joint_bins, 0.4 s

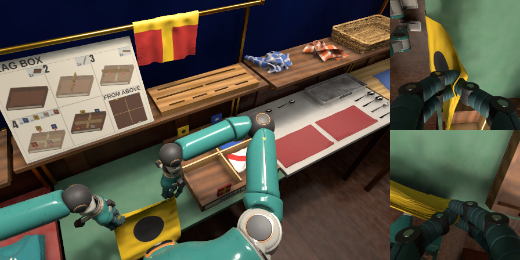R joints 107 65 -76 130 100 -84 159, 359 -127 981, 4 1 -100, 32 -95 1, 0, tips 0 -5 147, 12 0 147, -12 6 147. L joints 113 69 -86 133 98 -61 -94, 363 76 981, 9 -29 -95, 100 -1 9, 0, tips 0 5 146, 12 -2 147, -12 -5 148. Torso joints 452. Base. Camera -85 40 1795, 61 -35 -71, -48 -88 2

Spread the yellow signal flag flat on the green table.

119 122 115 110 101 140 127 0 128 128 128 128 128 128 128 128 128 111 123 122 110 103 143 115 0 128 128 128 128 128 128 128 128 128 128 128 128 128
